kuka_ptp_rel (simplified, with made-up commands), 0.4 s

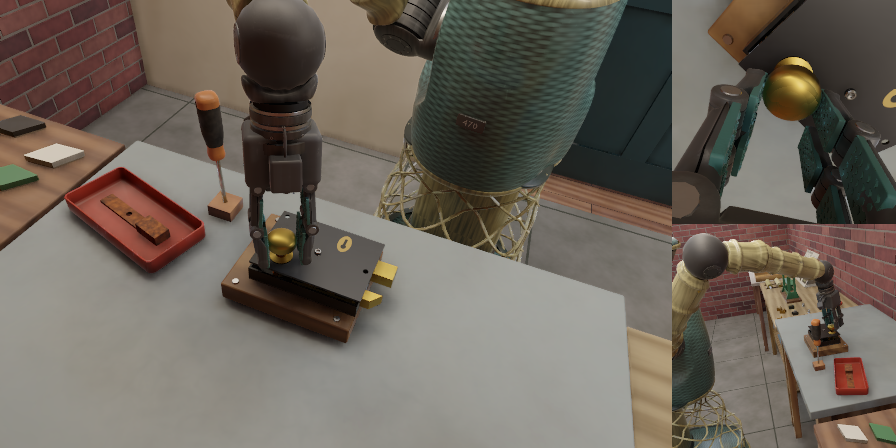R joints 141 25 43 99 -48 -57 6, 776 -80 110, 17 14 -98, -65 76 -1, 36. Torso joints 434. Camera 1107 143 540, -65 -30 -70, -49 87 8

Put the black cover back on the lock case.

PTP_REL {A1 -0.19, A2 0.01, A3 -0.35, A4 0.37, A5 -0.25, A6 0.64, A7 0.11}
GRIP(0.2)
